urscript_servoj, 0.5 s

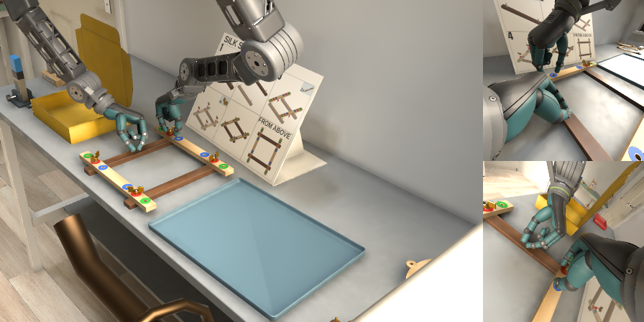R joints 27 24 -103 96 37 -33 -22, 118 62 854, 0 0 -100, -29 96 0, 18, tips 15 21 124, 16 65 124, 6 43 74, -10 40 66. L joints -51 22 -28 89 -26 16 61, 16 66 824, -12 -62 -78, -98 19 0, 0, tips 20 -37 123, 17 -53 122, 7 -43 73, -10 -41 65. Torso joints 688. Base. Camera -457 -1268 1599, 45 74 -51, 85 -52 0
servoj([0.4732, 0.4119, -1.8007, 1.6773, 0.6398, -0.5822, -0.3764]) # right
rq_move(207) # right
set_thumb([0.015, 0.021, 0.124]) # right
set_index([0.016, 0.065, 0.124]) # right
set_middle([0.006, 0.043, 0.074]) # right
set_ring([-0.010, 0.040, 0.066]) # right
servoj([-0.8912, 0.3838, -0.4913, 1.5524, -0.4579, 0.2714, 1.0678]) # left
rq_move(255) # left
set_thumb([0.020, -0.037, 0.123]) # left
set_index([0.017, -0.053, 0.122]) # left
set_middle([0.007, -0.043, 0.073]) # left
set_ring([-0.010, -0.041, 0.065]) # left
set_torso([0.688])
set_base([0.000, 0.000, 0.0000])

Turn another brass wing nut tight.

servoj([0.5701, 0.3913, -1.8299, 1.6344, 0.7777, -0.5495, -0.4329]) # right
rq_move(196) # right
set_thumb([0.016, 0.021, 0.124]) # right
set_index([0.015, 0.074, 0.126]) # right
set_middle([0.006, 0.044, 0.075]) # right
servoj([-0.8792, 0.3649, -0.4886, 1.5205, -0.4627, 0.2736, 1.0558]) # left
rq_move(238) # left
set_thumb([0.015, -0.032, 0.124]) # left
set_index([0.015, -0.062, 0.125]) # left
set_middle([0.007, -0.044, 0.073]) # left
set_ring([-0.010, -0.041, 0.064]) # left
set_base([0.000, 0.000, 0.0001])
